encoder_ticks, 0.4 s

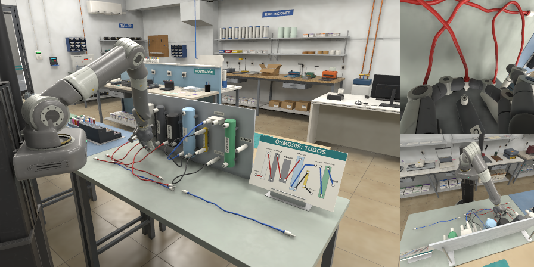R joints -24 57 29 101 -56 5 -26, 460 530 84, 9 49 -87, -43 80 41, 6, tips 0 -17 157, 30 94 176, 0 12 160, -30 94 176. Torso joints 928. Base. Camera 224 -1013 670, 34 89 -31, 93 -36 -1
1777,2700,2375,3195,1406,2103,1757,6,0,-17,157,30,94,176,0,12,160,-30,94,176,928,0,0,2048

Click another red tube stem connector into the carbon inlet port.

1833,2769,2452,3114,1374,2185,1670,0,0,4,143,30,94,176,0,-21,133,-30,94,176,928,0,0,2048
